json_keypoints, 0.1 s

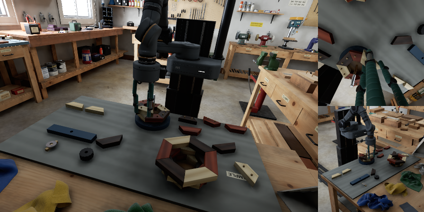R 491 -72 112, 0 0 -100, 100 -10 0, 52. Base. Camera 1058 162 459, -85 -26 -47, -33 94 8
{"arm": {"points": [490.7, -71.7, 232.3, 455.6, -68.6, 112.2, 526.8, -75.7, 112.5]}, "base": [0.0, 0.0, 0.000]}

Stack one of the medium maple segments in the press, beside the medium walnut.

{"arm": {"points": [486.8, -70.6, 227.8, 454.6, -67.5, 108.1, 517.0, -73.8, 107.6]}, "base": [0.1, 0.0, 0.000]}
